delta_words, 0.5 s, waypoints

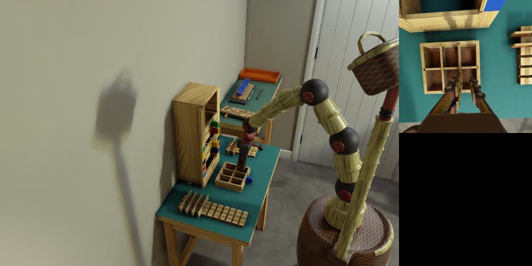R 198 1202 1422, -12 99 4, 39 1 92, 19. Base. Camera 1268, -2 56 82, 100 3 0

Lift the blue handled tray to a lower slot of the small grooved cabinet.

R right 30 up 1 away 29 tipaway 7 tipleft 16 B500500500
